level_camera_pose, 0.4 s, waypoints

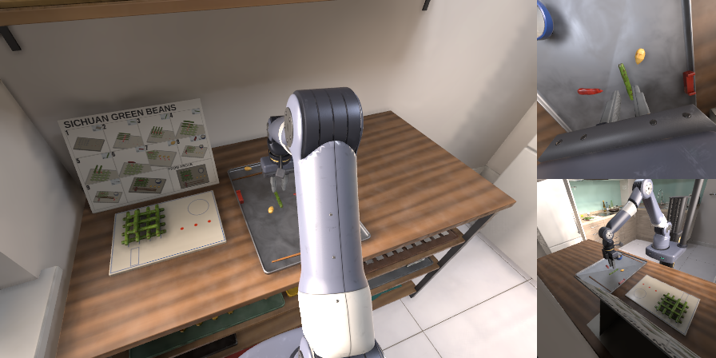R 34 612 592, 0 100 -1, -96 -1 -27, 23. Base. Camera 674, 0 70 72, 100 0 0
R509653398500600499404499473023 B500500500

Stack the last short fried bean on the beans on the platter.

R508664397501600500404501472023
